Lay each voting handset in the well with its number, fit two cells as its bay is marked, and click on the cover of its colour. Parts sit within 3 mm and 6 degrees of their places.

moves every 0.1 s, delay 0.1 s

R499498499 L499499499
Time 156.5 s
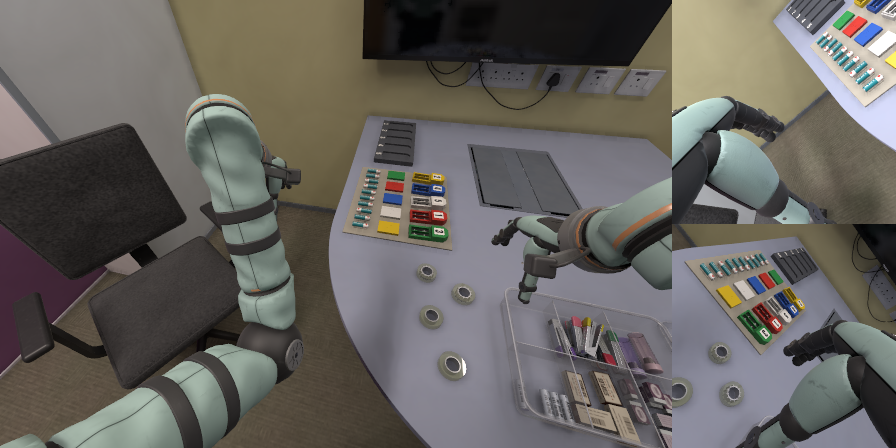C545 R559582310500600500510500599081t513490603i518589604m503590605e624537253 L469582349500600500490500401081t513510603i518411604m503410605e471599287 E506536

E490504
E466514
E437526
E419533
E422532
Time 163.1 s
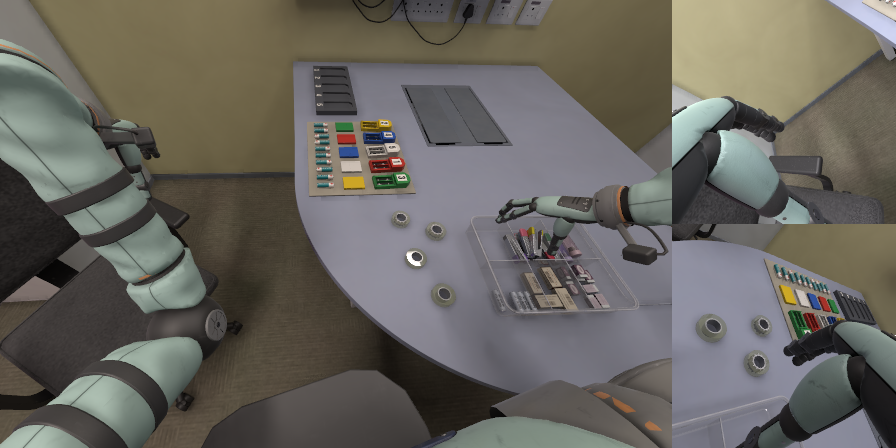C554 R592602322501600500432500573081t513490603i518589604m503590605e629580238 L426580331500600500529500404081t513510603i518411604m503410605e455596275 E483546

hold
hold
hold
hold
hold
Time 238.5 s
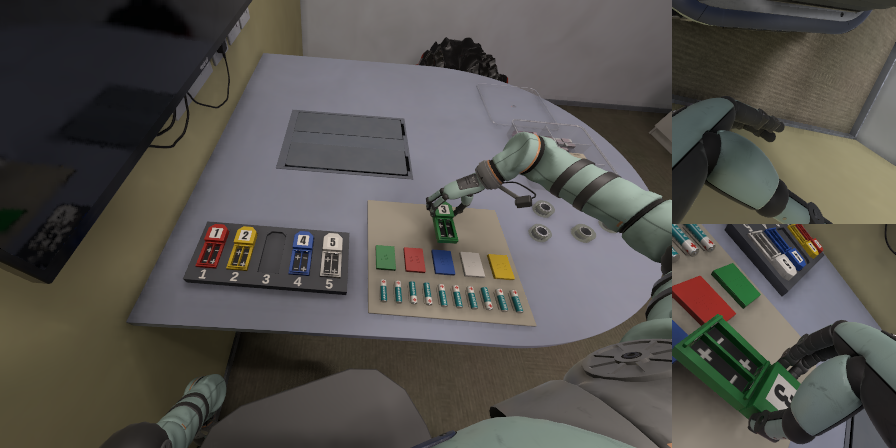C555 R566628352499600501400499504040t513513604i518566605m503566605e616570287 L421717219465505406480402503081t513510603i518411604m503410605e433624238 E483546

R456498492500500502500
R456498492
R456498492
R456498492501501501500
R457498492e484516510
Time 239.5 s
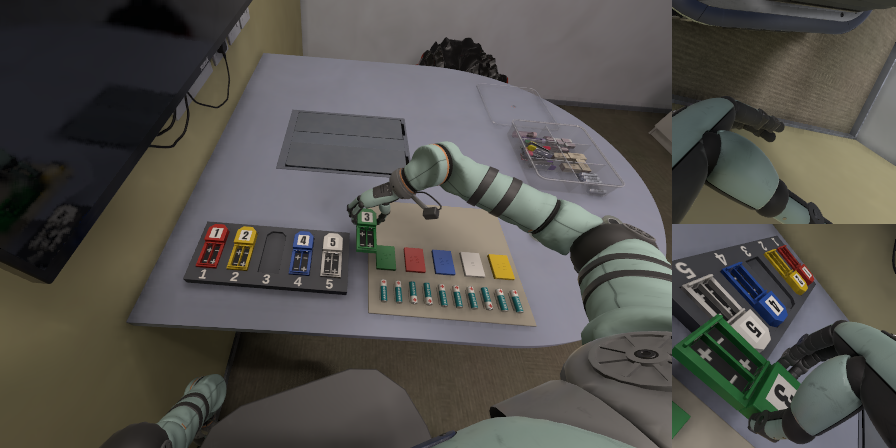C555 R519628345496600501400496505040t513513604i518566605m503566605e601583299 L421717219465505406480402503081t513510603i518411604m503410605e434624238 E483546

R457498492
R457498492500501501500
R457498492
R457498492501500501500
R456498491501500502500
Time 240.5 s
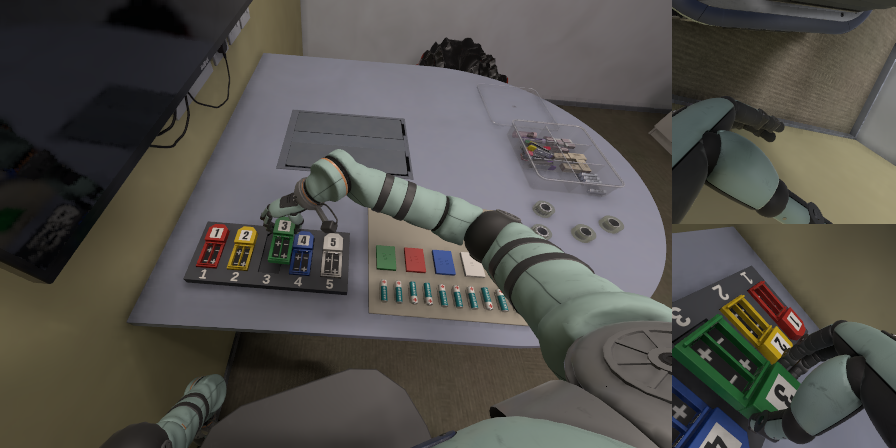C555 R471629337493600502400493506040t513513604i518566605m503566605e567593311 L421717219465505406480402503081t513510603i518411604m503410605e434624238 E483546

R487513497
R496511498
R500506499
hold
hold
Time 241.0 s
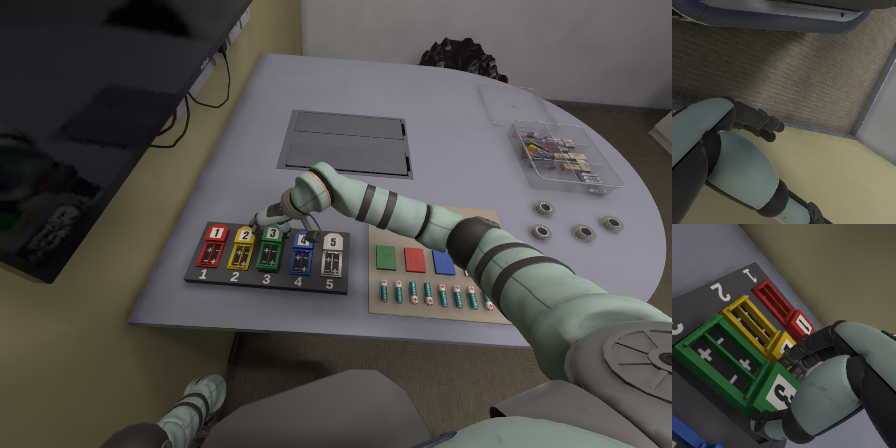C555 R466635336493600503400493506040t513513604i518566605m503566605e560596310 L421717219465505406480402503081t513510603i518411604m503410605e434624238 E483546

hold
R502498498
R502498498501500501500
R502500499
R501502499500500500500
R502502497
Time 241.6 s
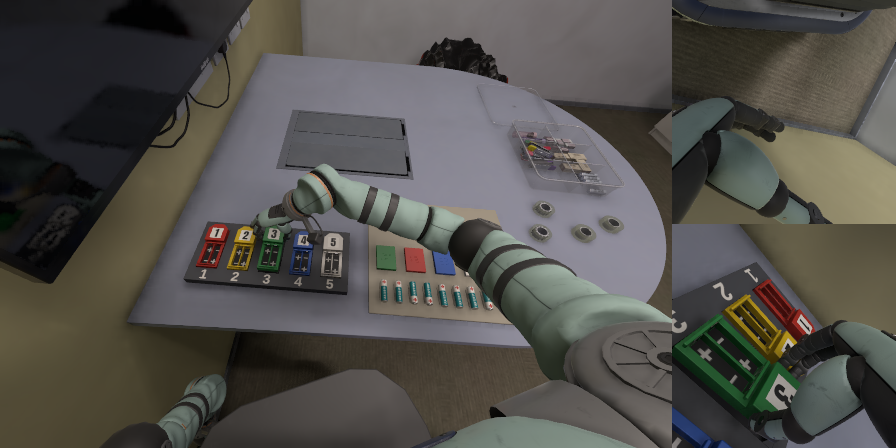C555 R467635336492600504401492506040t513513604i518566605m503566605e561597310 L421717219465505406480402503081t513510603i518411604m503410605e434624238 E483546

R502502496
R501502498498500497500
R499503500496500494500
R498504500497500494500
R499504500498500496500
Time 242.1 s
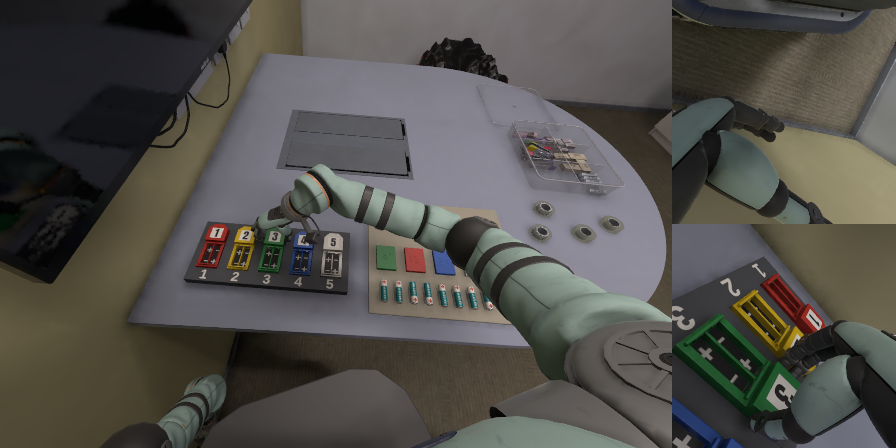C555 R467637336498600500400498507040t513513604i518566605m503566605e560596310 L421717219465505406480402503081t513510603i518411604m503410605e434624238 E483546

R500501500
hold
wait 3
R499499499
hold
hold
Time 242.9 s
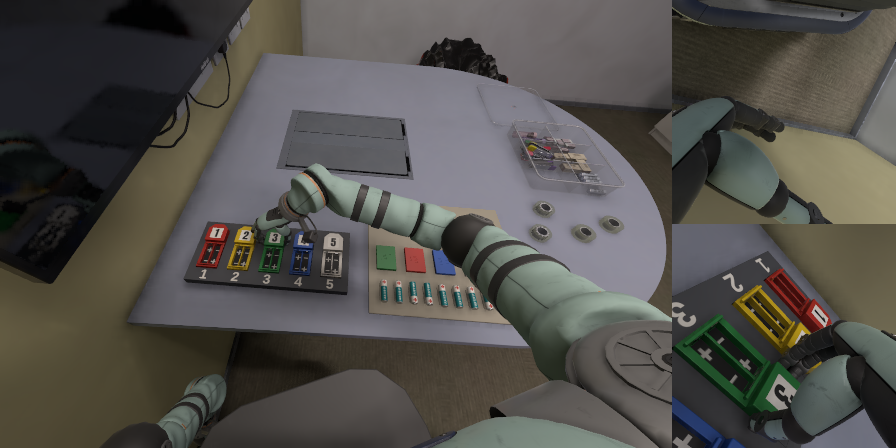C555 R466639336500600498400500507040t513513604i518566605m503566605e558595311 L421717219465505406480402503081t513510603i518411604m503410605e434624238 E483546

hold
Rt501516497i500489498m500495499
Rt500499500i500499500m500499500
R501499499i500501500m500501500
Rt500499500i500502500m500502500
Rt500499500i500502500m500503500
Rt500499500i500503500m500503500
Rt500493500i500507500m500508500
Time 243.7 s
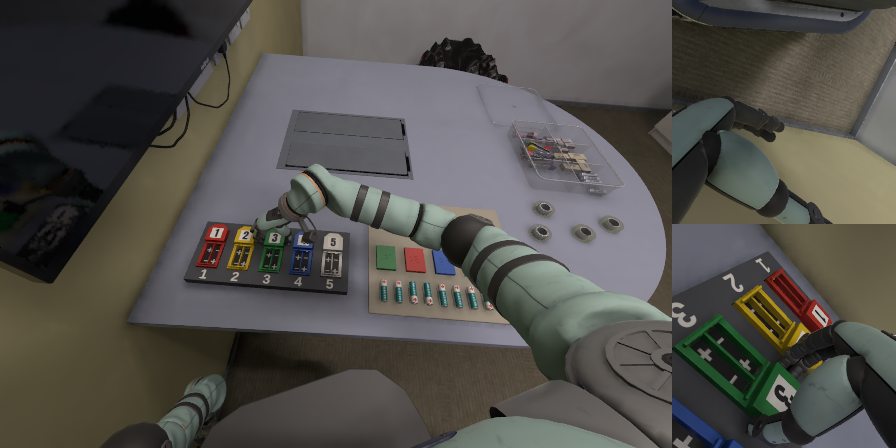C555 R466639336500600499400500507046t513510605i518568605m503569605e558596311 L421717219465505406480402503081t513510603i518411604m503410605e434624238 E483546

Rt500495500i500505500m500509500
Ri500502500m500508500
Rm500507500
Rt500501500
Rm500506500
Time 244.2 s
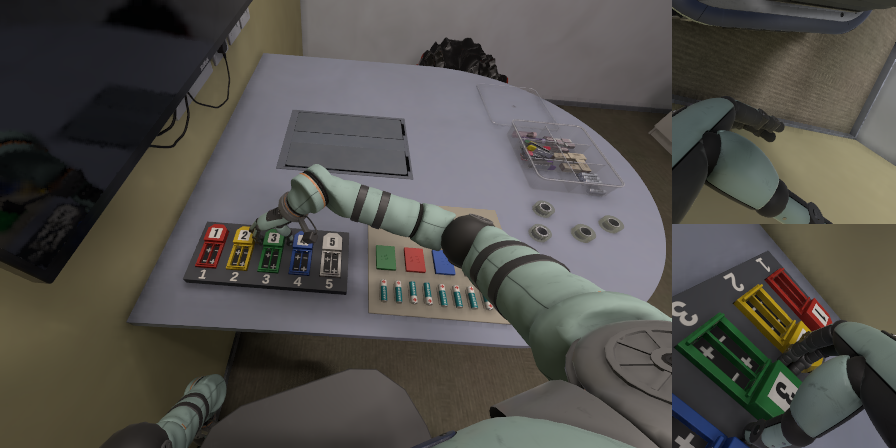C555 R467639336500600499400500507056t513505605i518573605m503575605e558596311 L421717219465505406480402503081t513510603i518411604m503410605e434624238 E483546

hold
hold
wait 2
Rm500503501
hold
R499497499m500502501
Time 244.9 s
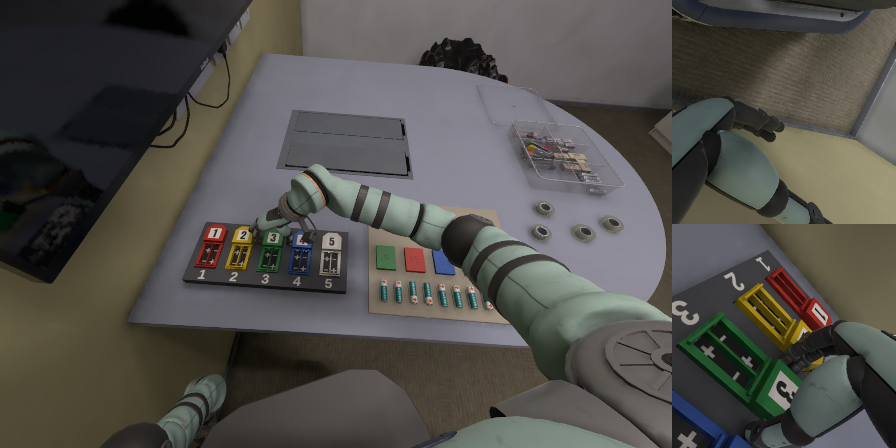C555 R467639336500600499400500507056t513506605i518573605m503577605e558596311 L421717219465505406480402503081t513510603i518411604m503410605e434624238 E483546

R499493499
R500487499m501500500
R500482499m500498499
R500484499m500495499
R500491499
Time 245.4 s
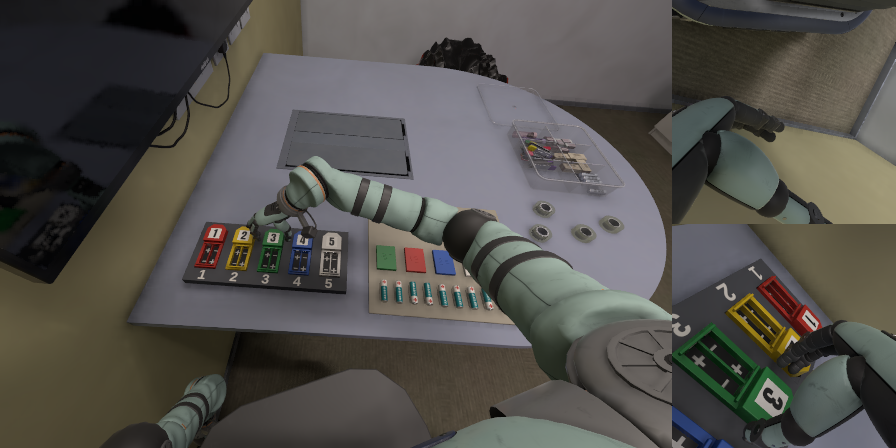C555 R466633336500600499400500507056t513506605i518573605m504577606e558594312 L421717219465505406480402503081t513510603i518411604m503410605e434624238 E483546

Rm500497500
Rm500498500
hold
R504497498t500505500i500495500m500495500
R511495495t500511500i500489500m500490500
R522495490t500511500i500488500m500488500
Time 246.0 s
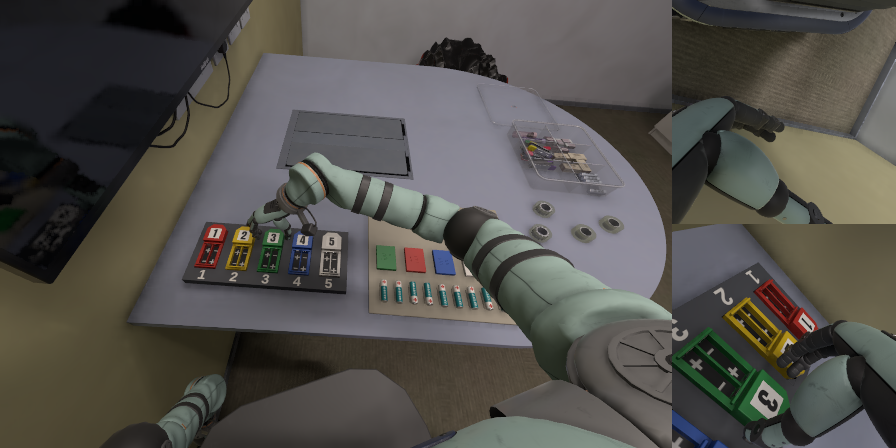C555 R467632335500600499400500507052t513507605i518572605m504572605e559593313 L421717219465505406480402503081t513510603i518411604m503410605e434624238 E483546

R535497483500500501500t500511500i500488500m500488500
R544498479500500502500t500509500i500494500m500495500
R549498477t500503500i500495500m500495500e551498482
R552499476500500501500t500504500
R552499477t500506498i500494498m500496499
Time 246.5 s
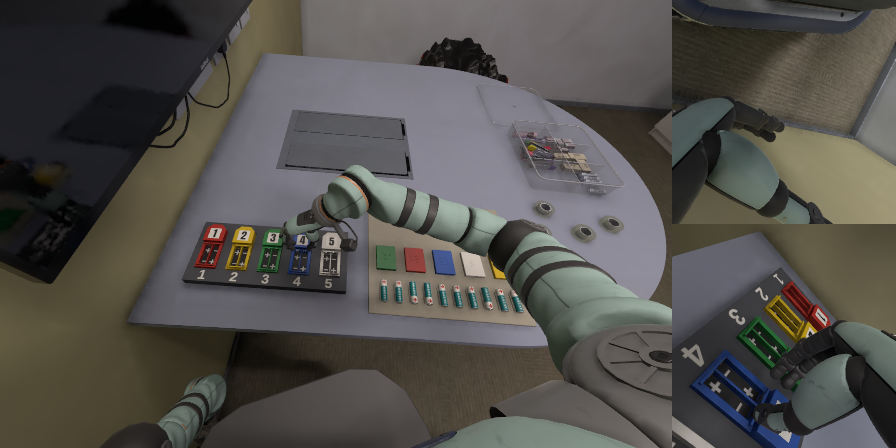C555 R486631327498600499400498507024t513521605i518557606m504558605e580594307 L421717219465505406480402503081t513510603i518411604m503410605e434624238 E483546

R552499476500499501500t500502500i500499500m500498500
R552499476
R551499476
R550500477500500501500e544472464
R544504480
